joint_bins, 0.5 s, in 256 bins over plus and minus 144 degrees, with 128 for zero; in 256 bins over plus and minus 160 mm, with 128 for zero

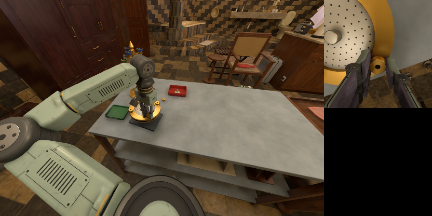R joints -68 101 71 120 71 101 163, 615 43 121, 0 0 -100, -62 -78 0, 22. Torso joints 591. Base. Head -3 44. Camera 238 -4 525, 72 -4 -69, -5 -100 0

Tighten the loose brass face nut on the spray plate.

128 129 128 128 127 127 122 69 128 128 128 128 128 128
